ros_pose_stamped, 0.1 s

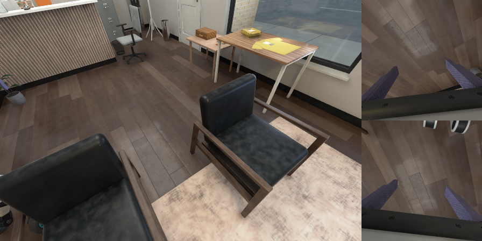R 529 -148 246, 0 0 -100, 0 100 0, 128. L 569 158 260, 42 4 -91, -9 100 0, 128. Base. Camera -435 -1397 752, 70 0 -72, -7 -100 -7
right_pose: {position: {x: 0.5293, y: -0.1475, z: 0.2462}, orientation: {x: 0.001, y: 1.000, z: 0.001, w: 0.001}}
right_gripper: {position: 0.1280}
left_pose: {position: {x: 0.5693, y: 0.1585, z: 0.2604}, orientation: {x: -0.044, y: 0.975, z: 0.008, w: 0.217}}
left_gripper: {position: 0.1280}
base: {forward: 0.0000, left: 0.0000, turn_left: 0.000}

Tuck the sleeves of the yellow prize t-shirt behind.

right_pose: {position: {x: 0.5294, y: -0.1475, z: 0.2462}, orientation: {x: 0.001, y: 1.000, z: 0.000, w: 0.000}}
left_pose: {position: {x: 0.5693, y: 0.1585, z: 0.2606}, orientation: {x: -0.044, y: 0.975, z: 0.008, w: 0.217}}
base: {forward: 0.0548, left: -0.0031, turn_left: -0.123}
